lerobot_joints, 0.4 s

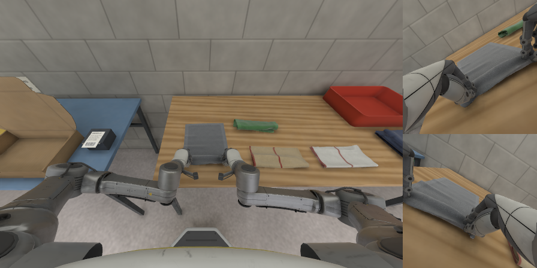R joints 24 46 -75 127 -19 -76 94, 488 -119 23, 27 14 -95, 96 -1 27, 0, tips 17 44 135, 26 59 137, 7 59 135, -11 52 132. L joints 38 42 -88 126 -13 -83 104, 483 65 21, 22 -14 -97, -97 1 -22, 0, tips 18 -46 133, 25 -53 135, 6 -48 132, -11 -51 132. Torso joints 747. Base. Head 0 49. Camera 131 0 643, 66 0 -75, 0 -100 0
{"right_j1.pos": 24.0, "right_j2.pos": 46.1, "right_j3.pos": -74.6, "right_j4.pos": 127.3, "right_j5.pos": -19.1, "right_j6.pos": -75.6, "right_j7.pos": 93.9, "right_grip.pos": 0, "right_thumb_x.pos": 17.4, "right_thumb_y.pos": 44.3, "right_thumb_z.pos": 134.9, "right_index_x.pos": 26.1, "right_index_y.pos": 59.2, "right_index_z.pos": 137.1, "right_middle_x.pos": 7.1, "right_middle_y.pos": 58.8, "right_middle_z.pos": 135.0, "right_ring_x.pos": -11.3, "right_ring_y.pos": 52.1, "right_ring_z.pos": 131.9, "left_j1.pos": 38.2, "left_j2.pos": 41.8, "left_j3.pos": -88.4, "left_j4.pos": 126.3, "left_j5.pos": -13.3, "left_j6.pos": -83.3, "left_j7.pos": 103.9, "left_grip.pos": 0, "left_thumb_x.pos": 17.9, "left_thumb_y.pos": -46.4, "left_thumb_z.pos": 133.2, "left_index_x.pos": 25.4, "left_index_y.pos": -52.9, "left_index_z.pos": 135.3, "left_middle_x.pos": 5.7, "left_middle_y.pos": -47.5, "left_middle_z.pos": 132.2, "left_ring_x.pos": -11.0, "left_ring_y.pos": -51.4, "left_ring_z.pos": 131.7, "t1.pos": 747.3, "forward.pos": 0.0, "left.pos": 0.0, "turn_left.pos": 0.0, "pan.pos": 0.1, "tilt.pos": 48.6}

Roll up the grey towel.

{"right_j1.pos": 29.1, "right_j2.pos": 47.8, "right_j3.pos": -72.5, "right_j4.pos": 131.7, "right_j5.pos": -3.5, "right_j6.pos": -79.4, "right_j7.pos": 90.7, "right_grip.pos": 0, "right_thumb_x.pos": 22.3, "right_thumb_y.pos": 80.8, "right_thumb_z.pos": 116.0, "right_index_x.pos": 20.1, "right_index_y.pos": 34.0, "right_index_z.pos": 125.5, "right_middle_x.pos": 5.6, "right_middle_y.pos": 48.6, "right_middle_z.pos": 129.8, "right_ring_x.pos": -11.3, "right_ring_y.pos": 51.9, "right_ring_z.pos": 131.5, "left_j1.pos": 41.6, "left_j2.pos": 43.2, "left_j3.pos": -85.8, "left_j4.pos": 130.0, "left_j5.pos": -1.9, "left_j6.pos": -84.3, "left_j7.pos": 102.1, "left_grip.pos": 0, "left_thumb_x.pos": 21.8, "left_thumb_y.pos": -77.0, "left_thumb_z.pos": 116.8, "left_index_x.pos": 19.7, "left_index_y.pos": -32.9, "left_index_z.pos": 125.8, "left_middle_x.pos": 5.5, "left_middle_y.pos": -43.5, "left_middle_z.pos": 129.8, "left_ring_x.pos": -11.0, "left_ring_y.pos": -51.6, "left_ring_z.pos": 131.5, "t1.pos": 747.7, "forward.pos": 0.1, "left.pos": 0.0, "turn_left.pos": 0.0, "pan.pos": 0.0, "tilt.pos": 48.6}
